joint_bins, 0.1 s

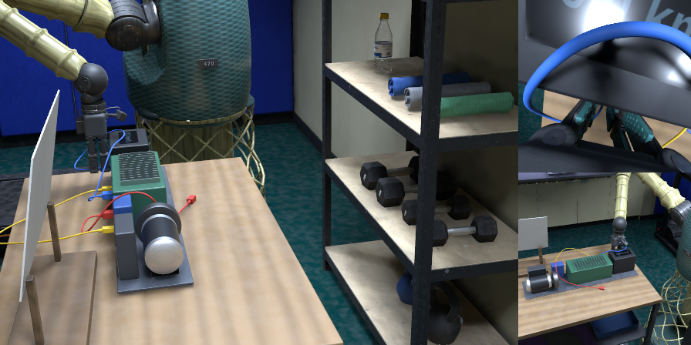R joints 155 64 1 142 -95 -56 -25, 430 -369 862, 0 -1 -100, 100 -10 0, 18. Torso joints 624. Base. Camera 2350 -497 1530, -90 27 -35, 30 95 -3

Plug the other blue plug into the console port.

127 127 129 128 128 128 129 19 128 128 128 128
